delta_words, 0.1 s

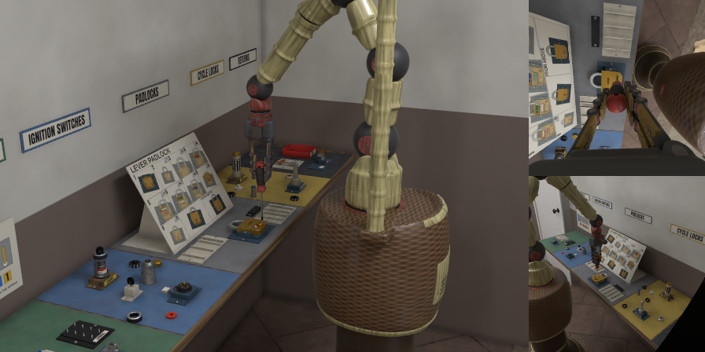R -14 690 1965, 1 100 -1, 97 -1 -26, 31. Base. Camera 892, 0 34 94, 100 0 0

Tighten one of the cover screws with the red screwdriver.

R right 1 down 1 tipaway 1 cw 24 close 9
